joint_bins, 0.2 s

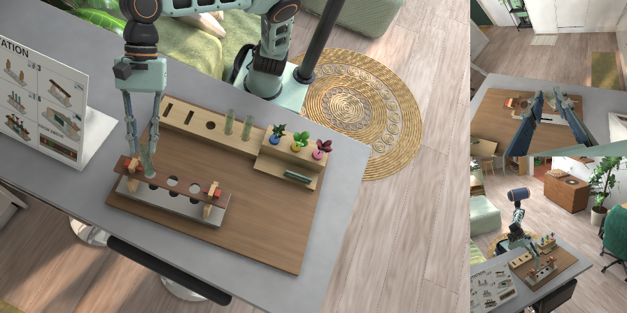R joints -8 17 -54 70 51 79 -63, 590 -168 269, 64 23 -73, 34 -94 0, 26. Torso joints 177. Base. Camera 893 77 974, -45 -6 -89, -34 94 10

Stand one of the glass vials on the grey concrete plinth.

126 128 128 127 125 128 130 41 128 128 128 128
